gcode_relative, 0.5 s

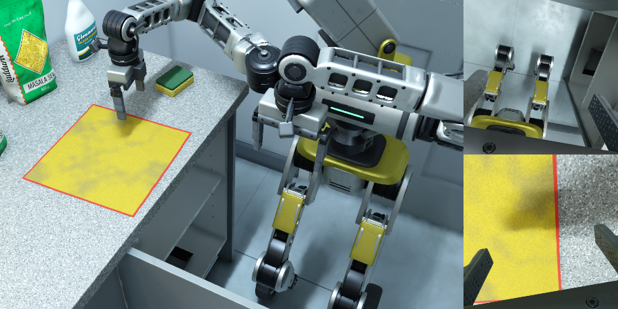R 197 -518 989, 2 0 -100, -98 -21 -2, 110. L 338 -51 1135, 0 0 -100, 0 -100 0, 110. Camera 1018 166 1832, -64 -31 -70, -45 89 1

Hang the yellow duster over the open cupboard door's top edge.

T1 G91 G1 X6.5 Y1.4 Z-34.2 A-0.2 B1.0 C-7.0 S110.0
